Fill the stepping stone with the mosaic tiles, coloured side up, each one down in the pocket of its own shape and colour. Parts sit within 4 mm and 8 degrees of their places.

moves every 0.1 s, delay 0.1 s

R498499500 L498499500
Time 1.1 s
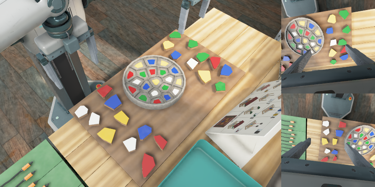C558 R451632352500600500570500571128e387581299 L553646427500600500571500571128e528565507

B495502500
B485507500
R498499502 L498498502 B474513500
B472514500
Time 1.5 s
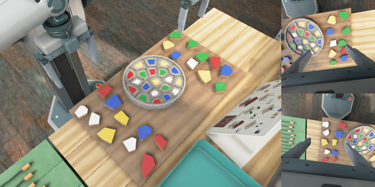C558 R450633354500600501570500571128e386581301 L552647429500600501571500571128e527565510

B480510501
hold
hold
hold
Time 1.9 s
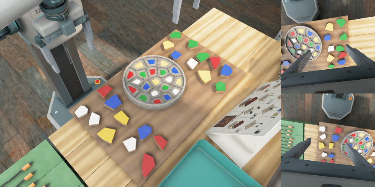C558 R447631365500600499570500571128e383581310 L549646440500600499570500571128e524565519

hold
hold
hold
hold
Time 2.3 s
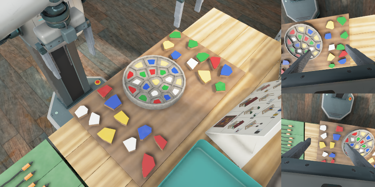C558 R448632362500600500570500571128e383581309 L550646437500600500570500571128e524565518

hold
hold
hold
hold
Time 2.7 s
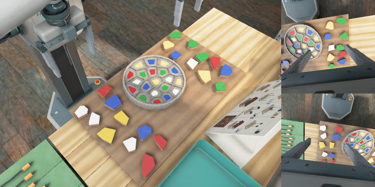C558 R448632362500600500570500571128e383581310 L550646438500600500570500571128e524565518

hold
hold
L499499501
L501499502500499500500
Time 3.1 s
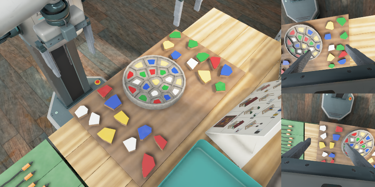C558 R448632363500600500570500571128e383581310 L550646438500600500570500571128e524565518

L502498505
L504496508500498499500
L505495512500497498500
L507495516499495498500e495500510
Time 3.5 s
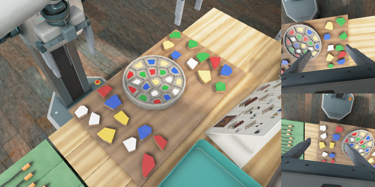C558 R448632363500600500570500571128e383581310 L551645440500600500569500572128e524566520

L508495519499495498500e495501513
L510495521499494498500e494502516
L511495524499493498500e494503517
L511495527499492498500e493504519
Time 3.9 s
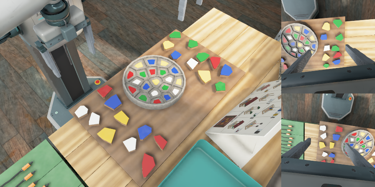C558 R448632363500600500570500571128e383581310 L554644446503600499565499576128e522566525

L511495529499492499500e493505522
L511496532499492499500e493507523
L512497534499491499500e492509525
L512498536499491499500e491511526
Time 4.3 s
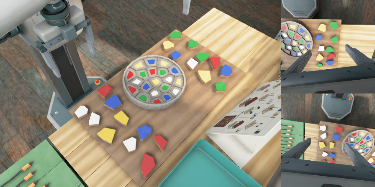C558 R448632363500600500570500571128e383581310 L559643456504600497557500582128e519569533

L511500537498490499500e491513527
L510502537498490499500e491515528
L509505537498490500500e492517528
L507508537498490500500e492520527
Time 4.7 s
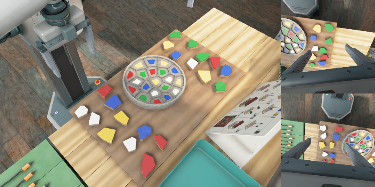C558 R448632363500600500570500571128e383581310 L563644469505600495547502588128e515573544

L506510536498490501500
L505513535498490501500
L504515532498491502500
L503518530497491502500e497529522
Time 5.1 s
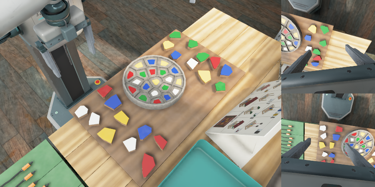C558 R448632363500600500570500571128e383581310 L566648481505600492536506593128e512582554

L501521526497492503500e499533521
L501523523497493503500e501536519
L500525519498494504500e503535515
L499526515498495504500e504535512
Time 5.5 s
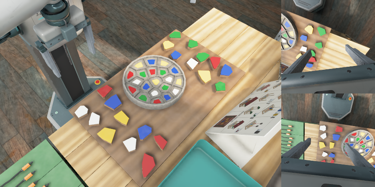C558 R448632363500600500570500571128e383581310 L567655490502599488527511596128e511593563

L498527509498495504500e506536509
L498527505498496504500e508537506
L498527501499497504500e510537503
L498527497499498504500e512537500
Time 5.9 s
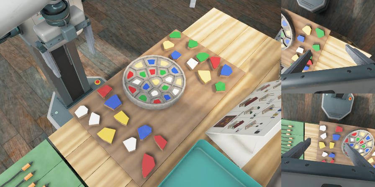C558 R448632363500600500570500571128e383581310 L567665494498599485520515597128e512604567

L498526493499499504500e514538497
L498524489e515536494
L498522486500501503500e517533490
L498520483e517528488
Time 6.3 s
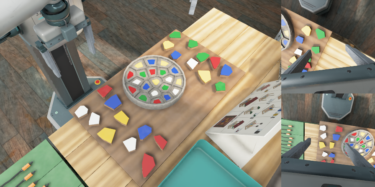C558 R448632363500600500570500571128e383581310 L567674491494598483518518597128e515617567

L498518481501502502500e518525486
L499515479501503501500e519522484
L500513478501503501500e519520482
L500511478502503501500
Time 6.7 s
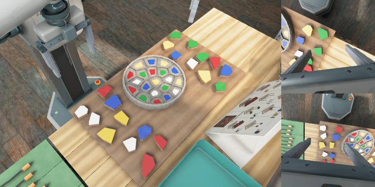C558 R448632363500600500570500571128e383581310 L567681484491598485520517596128e521625562

L500509478502503500500
Re502501500 L500506477502503499500e518511479
L501503478503503498500e518508479
L502501478503504498500e518505478
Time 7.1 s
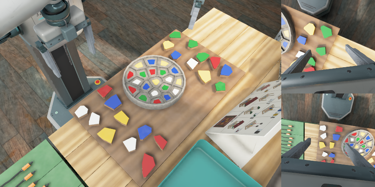C558 R448632363500600500570500571128e383581310 L567684477490599487524515596128e527631556

Re502500500 L502500477503504498500e518502477
L502498481503504498500e516501479
L502497483503503497500e514499481
L502495484503503496500e513498482
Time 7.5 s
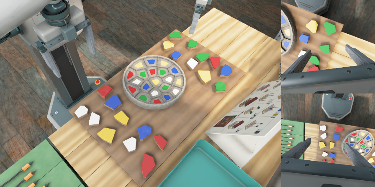C558 R448632363500600500570500571128e383581310 L569684470492599491528511595128e532632549

Re501500500 L502495485503502496500e511496482
L502494486503502497500e512496483
Re501501501 L502494488503502497500e510495484
L502494490503502497500e508495485
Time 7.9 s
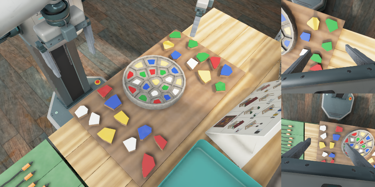C558 R448632363500600500570500571128e383581310 L570683465495600495531506595128e536631544

L502494492503502497500e507495487
L501494493e506496489
L501495494502501498500e505495490
L501496495501501498500
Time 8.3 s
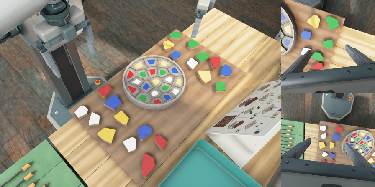C558 R448632363500600500570500571128e383581310 L571681462498600499533502594128e538629540

L500496496501501498500
hold
hold
hold
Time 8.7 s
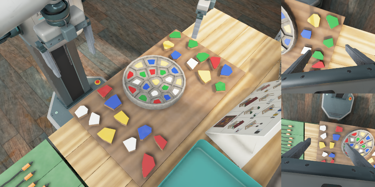C558 R448632363500600500570500571128e383581310 L571681460500600500534500594128e539628538

hold
hold
hold
L497498500
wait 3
L499498500
R499500500
R501502499500503500500
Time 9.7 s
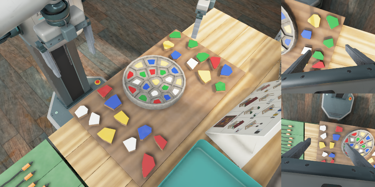C558 R448632363500600500570500571128e383581310 L571680460500600500534500594128e539628538

R504504497500506500500e506507498
R508508496500511500500e509510497
R513512494501516500500e512514496
R517516492501521499500e515518495
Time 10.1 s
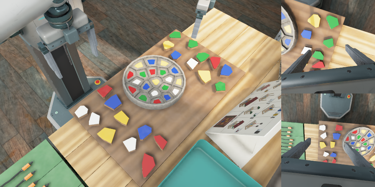C558 R449634362500600500574500567128e384582309 L571680461500600500534500594128e539628538

R521520490501526499500e517520495
R523524490500529499500e519523495
R525528489500533500500e521526495 L498499500
R526532489500535500500e522529495
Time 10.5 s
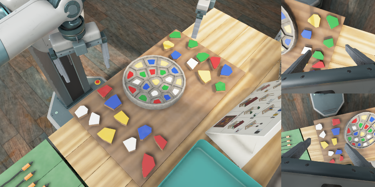C558 R457640359500600501590499543128e389588308 L571680460500600500534500594128e539628538

R527535488500537500500e522532495
R527537488500538500500e521533496
R526539488500539500500e521534497
R525539489500539500500e520534498
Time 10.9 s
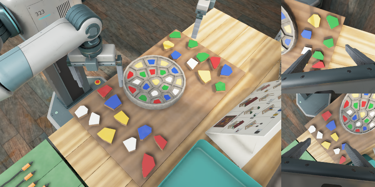C558 R467654354500600502600500495128e397598306 L571680460500600500534500594128e539628538

R523539490499538500500e518534498
R520538491499535500500e518533500
R518537492499533500500e515531500
R515534494499529500500e513527501
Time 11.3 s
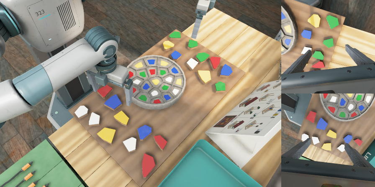C558 R476667351500600501588501452128e403610306 L571680460500600500534500594128e539628538

R512530495499526499500e511526501
R509524496499521499500e509523501
R507519497499517499500
R504513498500511500500
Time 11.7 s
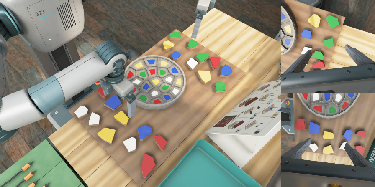C558 R480678349500600500570500428128e407618306 L571680460500600500534500594128e539628538

R502507499500506500500
hold
R499500500
hold
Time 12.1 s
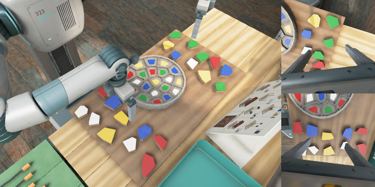C558 R482680349500600500564500423128e408621306 L571680460500600500534500594128e539628538

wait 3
R497498500
hold
R497498500
hold
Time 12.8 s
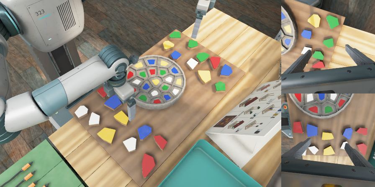C558 R481680349500600500564500423128e408621306 L571680460500600500534500594128e539628538

hold
R499503500500501500460 L499503500500500500460
R499510500500501500460 L499509500500500500460
R498522500500500500477 L499522500500500500460
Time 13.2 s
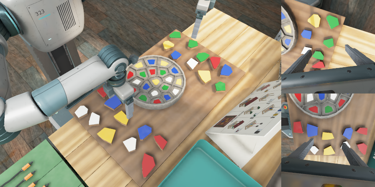C558 R481681349500600500564500423092e408621306 L571681460500600500534500594110e539628538

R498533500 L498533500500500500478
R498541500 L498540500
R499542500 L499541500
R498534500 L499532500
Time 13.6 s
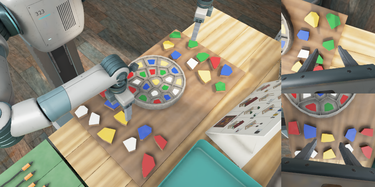C558 R481692349500600500564500423084e408627306 L571692460499600500534500594073e539630539

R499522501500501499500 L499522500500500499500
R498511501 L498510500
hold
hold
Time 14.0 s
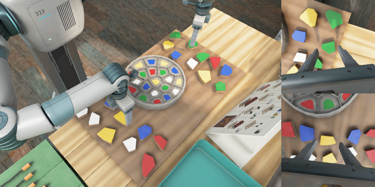C558 R481700349500600500563500423084e408633306 L571700460500600500534500594073e539632539

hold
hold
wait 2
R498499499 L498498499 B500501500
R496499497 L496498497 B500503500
